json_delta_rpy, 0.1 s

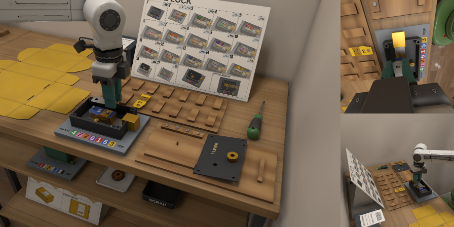R 672 84 939, 0 0 -100, -99 -13 0, 25. Base. Camera 155 -299 1368, 74 31 -60, 41 -91 4

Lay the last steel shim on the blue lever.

{"arm": {"position": {"x": -1.5, "y": 0.4, "z": -5.8}, "grip": 0.00}}
